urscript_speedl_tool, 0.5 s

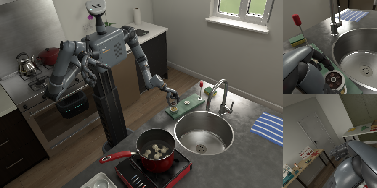R -244 515 824, 83 37 -40, -42 -5 -91, 96, tips 17 -13 122, 29 106 123, 6 107 125, -18 107 121. L 129 1084 1220, 6 90 -44, -97 -6 -25, 28, tips 17 -15 124, 26 -75 125, 6 -45 66, -13 -42 58. Base. Camera 2100, -7 62 78, 99 11 0

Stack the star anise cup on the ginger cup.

speedl(in_tool([0.000, 0.000, 0.000, 0.00, 0.00, 0.00]), a=5) # right
rq_move(0) # right
set_thumb([0.000, 0.000, 0.000]) # right
set_index([0.000, 0.000, 0.000]) # right
set_middle([0.000, 0.000, 0.000]) # right
set_ring([0.000, 0.000, 0.000]) # right
speedl(in_tool([-0.007, -0.001, 0.015, 0.00, 0.00, 0.00]), a=5) # left
rq_move(220) # left
set_thumb([0.000, 0.000, 0.000]) # left
set_index([0.000, 0.000, 0.000]) # left
set_middle([0.000, 0.000, 0.000]) # left
set_ring([0.000, 0.000, 0.000]) # left
set_base([0.000, 0.000, 0.000])
